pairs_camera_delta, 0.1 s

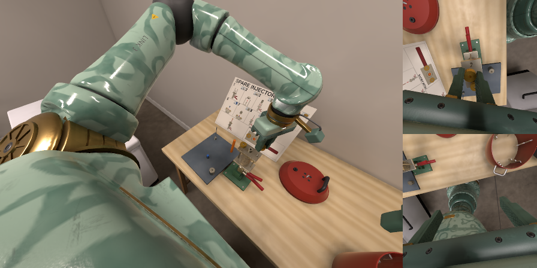R 278 138 134, 0 67 74, 70 53 -47, 110. L 200 39 436, -1 66 75, -93 27 -24, 21. Base. Camera 622, 0 -66 -75

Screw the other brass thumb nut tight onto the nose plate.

R: position x=+0 y=+0 z=+0 | L: position x=-1 y=+2 z=+2 rotation rx=+0.0 ry=+0.1 rz=+0.0 grip=-8 | base forward=+0 left=+0 turn_left=+0.0
